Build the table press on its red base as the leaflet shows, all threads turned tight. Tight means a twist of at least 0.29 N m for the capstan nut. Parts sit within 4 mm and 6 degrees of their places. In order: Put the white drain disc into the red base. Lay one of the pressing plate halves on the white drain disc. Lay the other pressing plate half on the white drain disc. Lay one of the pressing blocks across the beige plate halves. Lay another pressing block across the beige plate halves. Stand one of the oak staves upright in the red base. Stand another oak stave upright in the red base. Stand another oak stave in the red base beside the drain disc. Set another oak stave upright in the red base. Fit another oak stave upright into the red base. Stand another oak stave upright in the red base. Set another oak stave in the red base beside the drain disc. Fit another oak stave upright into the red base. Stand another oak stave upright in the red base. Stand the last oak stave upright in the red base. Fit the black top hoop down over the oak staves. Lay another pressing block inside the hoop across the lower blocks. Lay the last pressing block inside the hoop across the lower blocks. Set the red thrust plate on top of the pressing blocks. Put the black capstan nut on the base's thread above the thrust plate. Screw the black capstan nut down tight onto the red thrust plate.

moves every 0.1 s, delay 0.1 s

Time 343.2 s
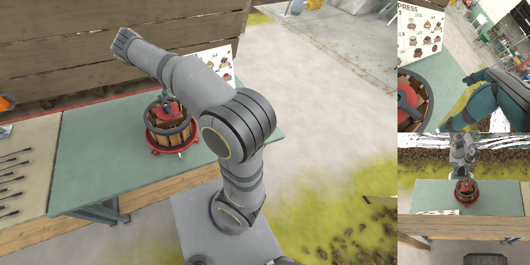C555 R482596358500600500587500549080t513490603i520587605m505590605e515548285

R501499501
hold
hold
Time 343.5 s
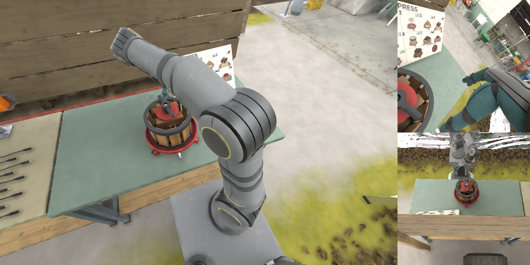C555 R482596358500600500587500549080t513490603i520587605m505590605e515548285

hold
hold
hold
hold
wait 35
done
